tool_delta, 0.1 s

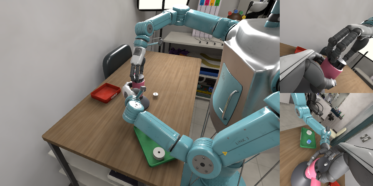R -6 367 637, 0 100 1, -39 0 -92, 49, tips 15 11 125, 24 75 125, 6 76 125. L -6 425 639, 53 22 82, 84 0 -55, 52, tips 15 -14 124, 21 -81 125, 4 -80 125. Base. Camera 541, 0 59 81, 100 0 0

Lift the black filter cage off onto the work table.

R500500499500500500485t500505499i500498499m500498499 L500500500500500500485t504464491i500525495m500516496
